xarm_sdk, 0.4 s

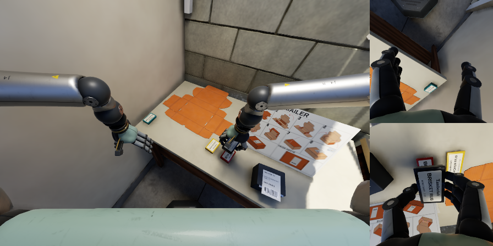R 435 -237 931, 5 -2 -100, 67 75 2, 51, tips 0 -35 145, 23 34 147, 0 34 147, -23 34 147. L 394 233 982, -1 -1 -100, -2 100 -1, 126, tips 0 76 145, 23 -74 147, 0 -74 147, -23 -74 147. Base. Head 0 52. Camera 131 0 1494, 62 0 -79, 0 -100 0
right.set_servo_cartesian([435.1, -236.8, 931.0, 178.8, 3.0, 138.1])
right.set_gripper_position(346)
right.move_thumb(0.0, -35.4, 144.9)
right.move_index(23.0, 33.6, 146.6)
right.move_middle(0.0, 33.6, 146.7)
right.move_ring(-23.0, 33.6, 146.7)
left.set_servo_cartesian([393.6, 232.6, 982.4, -179.5, -0.3, -179.1])
left.set_gripper_position(850)
left.move_thumb(0.0, 75.7, 144.9)
left.move_index(23.0, -74.1, 146.5)
left.move_middle(0.0, -74.1, 146.5)
left.move_ring(-23.0, -74.1, 146.5)
base.move(0.0, 0.0, 0.0)
head.move(0.0, 51.7)

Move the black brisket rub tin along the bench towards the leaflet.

right.set_servo_cartesian([384.5, -349.7, 932.0, 179.1, 4.5, 140.5])
right.set_gripper_position(244)
right.move_thumb(0.0, -23.2, 142.8)
right.move_index(23.0, 27.5, 145.6)
right.move_middle(0.0, 27.5, 145.6)
right.move_ring(-23.0, 27.4, 145.7)
left.set_servo_cartesian([393.6, 232.0, 982.6, -179.4, -0.3, -179.1])
base.move(-0.1, -0.1, 0.0)
